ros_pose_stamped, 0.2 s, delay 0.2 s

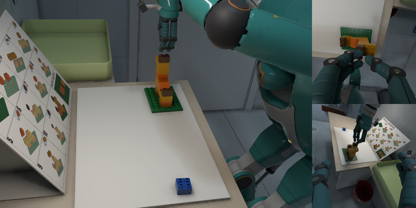R 291 -392 303, 56 73 -38, 81 -40 42, 126, tips 0 -75 146, 12 74 147, -12 74 147. L 417 -172 179, 0 0 -100, -3 -100 0, 2, tips 0 10 145, 12 -9 147, -12 -9 146. Base. Camera 695 657 586, -25 -78 -58, -96 26 6
right_pose: {position: {x: 0.2908, y: -0.3923, z: 0.3025}, orientation: {x: -0.639, y: -0.533, z: -0.542, w: 0.120}}
right_gripper: {position: 0.1261}
right_thumb: {thumb_x: 0.0000, thumb_y: -0.0749, thumb_z: 0.1456}
right_index: {index_x: 0.0115, index_y: 0.0736, index_z: 0.1467}
right_middle: {middle_x: -0.0115, middle_y: 0.0736, middle_z: 0.1467}
left_pose: {position: {x: 0.4173, y: -0.1724, z: 0.1787}, orientation: {x: -1.000, y: 0.014, z: 0.000, w: 0.001}}
left_gripper: {position: 0.0021}
left_thumb: {thumb_x: 0.0000, thumb_y: 0.0101, thumb_z: 0.1452}
left_index: {index_x: 0.0115, index_y: -0.0092, index_z: 0.1466}
left_middle: {middle_x: -0.0115, middle_y: -0.0088, middle_z: 0.1464}
base: {forward: 0.0000, left: 0.0000, turn_left: 0.000}

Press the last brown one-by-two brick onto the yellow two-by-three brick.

right_pose: {position: {x: 0.2908, y: -0.3924, z: 0.3025}, orientation: {x: -0.639, y: -0.533, z: -0.542, w: 0.120}}
left_pose: {position: {x: 0.4173, y: -0.1724, z: 0.1696}, orientation: {x: -1.000, y: 0.014, z: 0.000, w: 0.002}}
left_gripper: {position: 0.0022}
left_thumb: {thumb_x: 0.0000, thumb_y: 0.0105, thumb_z: 0.1454}
left_index: {index_x: 0.0115, index_y: -0.0092, index_z: 0.1461}
left_middle: {middle_x: -0.0115, middle_y: -0.0090, middle_z: 0.1461}
